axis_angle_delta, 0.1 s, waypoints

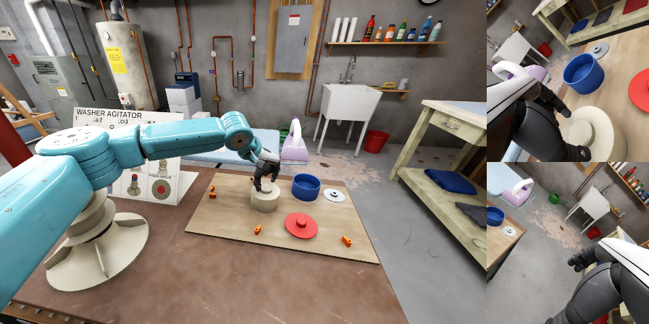R 398 -368 421, 0 0 -100, 100 0 0, 96, tips 15 -12 123, 21 106 124, 4 106 125. L 641 98 91, 0 0 -100, -87 50 0, 32, tips 15 -14 124, 15 -79 126, 6 -43 73. Base. Head 18 32. Camera 197 28 442, 81 26 -53, 31 -95 0

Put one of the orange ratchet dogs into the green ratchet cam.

right position: 0.0 0.0 0.0; rotation: -0.30 0.52 -0.80 0.1
left position: 0.0 0.7 2.2; rotation: -0.06 0.04 1.00 4.8; gripper: 1.9; thumb: 0.0 -1.1 0.0; index: 0.0 1.1 0.0; middle: 0.0 0.0 0.0
base: 0.0 0.0 0.0
